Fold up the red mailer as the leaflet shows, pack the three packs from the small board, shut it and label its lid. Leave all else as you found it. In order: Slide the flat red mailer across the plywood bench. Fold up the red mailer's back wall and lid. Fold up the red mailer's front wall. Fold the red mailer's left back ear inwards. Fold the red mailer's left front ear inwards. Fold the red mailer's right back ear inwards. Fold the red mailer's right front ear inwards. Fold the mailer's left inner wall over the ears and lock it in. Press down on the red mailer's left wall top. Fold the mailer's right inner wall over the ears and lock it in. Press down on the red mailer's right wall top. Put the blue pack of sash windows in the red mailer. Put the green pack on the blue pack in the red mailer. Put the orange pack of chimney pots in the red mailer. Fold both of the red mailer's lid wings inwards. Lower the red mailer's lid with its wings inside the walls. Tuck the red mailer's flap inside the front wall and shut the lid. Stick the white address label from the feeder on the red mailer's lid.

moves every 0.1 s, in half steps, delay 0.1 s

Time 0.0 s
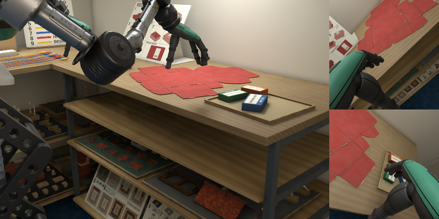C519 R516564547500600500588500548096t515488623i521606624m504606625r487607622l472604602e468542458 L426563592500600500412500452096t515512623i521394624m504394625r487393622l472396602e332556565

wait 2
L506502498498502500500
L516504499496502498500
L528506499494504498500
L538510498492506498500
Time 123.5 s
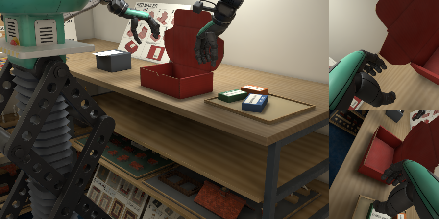C519 R535561545503600496453505588052t515514624i521581625m504581625r487581621l473582609e534475456 L486557634529595508408530476053t515487624i521419626m504419625r487420622l473419609e376540588

R554466387498494502500t500490500i500509500m500509500r500509500l500509499 L597484569512472465500t500499500i500501500m499500500
R538476418498494500500m500510501 L570488549509480474500t500489498i500506499m500503499r500501500
R516490463i500506500m500506500 L533494520505490488500t500498500i500502500m500502500
Rl500502500 Lt500491499i500506499m500504500
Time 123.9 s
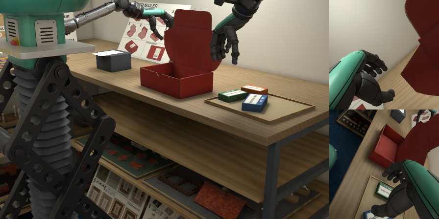C519 R544555525503600496450505586070t515504624i521589625m504590625r487590621l473592608e529476436 L503554647545587519420549465041t515480624i521424625m504422625r487423622l472421609e392542586

R500498502 Lt500504501i500499501m500501501
L498500500502500498500i500499500
hold
hold
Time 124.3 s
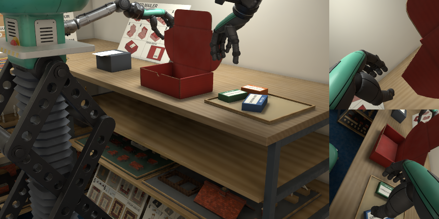C519 R544555526503600495450505586072t515503624i521590625m504590625r487591621l473591609e529476436 L503554647546586520421550465042t515481624i521424625m504424625r487423622l472421609e393543585

R500500504502500500500
R501498512506498500500
R503498522510496498500
R506496534516496497500e505498512
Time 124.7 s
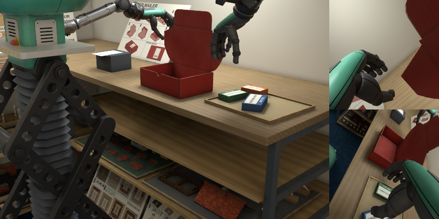C519 R544555527503600498449503586072t515503624i521590625m504590625r487591621l473591609e529476436 L503554647546586521421550465043t515482625i521424625m504424625r487423622l472421609e393543585

R508494544520496495500e505498516
R511492553526496491500e505504514 L500500500
R515490561531496489500e507506520
R521488569533498486500e507512520
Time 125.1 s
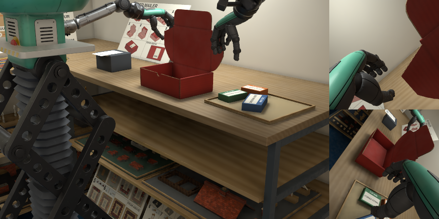C519 R546554538508599515446491584072t515503624i521590625m504590625r487591621l473591609e531477439 L503554647546586521421550465043t515482625i521424625m504424625r487423622l472421609e393543585

R528484577537500482500e509516526
R534486580537502478500e509516530
R542484582537508474500e507518528
R550486579535514472500e507526530
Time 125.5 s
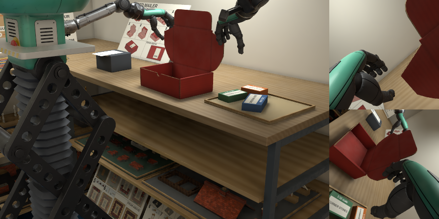C519 R553550555521590539444478580072t515503624i521590625m504590625r487591621l473591609e532479445 L503554647546586521421550465043t515482625i521424625m504424625r487423622l472421609e393543585

R559494571532518468500e506530534
R567496565526524465500e504530536
R573506554516530463500e502534536
R578518536508534462500e500540536
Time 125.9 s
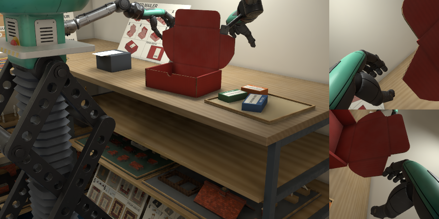C519 R567548571546573551451474583072t515503624i521590625m504590625r487591621l473591609e534484453 L503554647546586521421550465043t515482625i521424625m504424625r487423622l472421609e393543585

R583526516498538462500e498542534
R586532492486542461500e495540528
R586542464470544464500e493542522
R587540440460542468500e493538518
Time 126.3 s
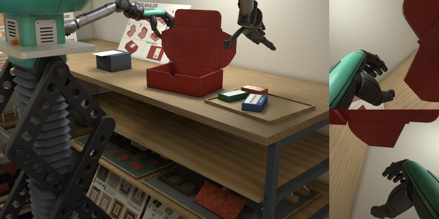C519 R587554572576558529471490595072t515503624i521590625m504590625r487591621l473591609e534492461 L503554647546586521421550465043t515482625i521424625m504424625r487423622l472421609e393543585

R582540420449542477500e493532516
R573534405444538489500e493524512
R555530401442532503500e495518514
R537526400443526517500e495512514
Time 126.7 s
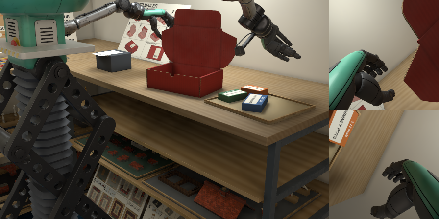C519 R604562553585551486499528596072t515503624i521590625m504590625r487591621l473591609e532499464 L503554647546586520421550465043t515482625i521424625m504424625r487423622l472421609e393543585

R515528407446518529500e497510516 L500500500
R494528416452508542500e497508514
R475526429457498550500e497508514
R459522444467488556500e497508514
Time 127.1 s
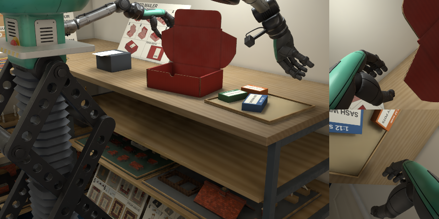C519 R605568533570558458497561579072t515503624i521590625m504590625r487591621l473591609e531501467 L503554647546586520421550465043t515482625i521424625m504424625r487423622l472421609e393543585

R448520459477482561500e495504514
R441512471487476561500e497506514
R437506483497470560500
R436500493505468558500
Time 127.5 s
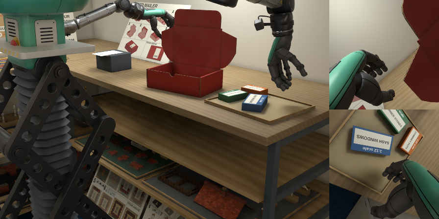C519 R593573525547577457457562565072t515503624i521590625m504590625r487591621l473591609e531503469 L503554647546586520421550465043t515482625i521424625m504424625r487423622l472421609e393543585

R440494499513468555500
R446488503518470549500
R452484508522470543500
R455482510524472537500
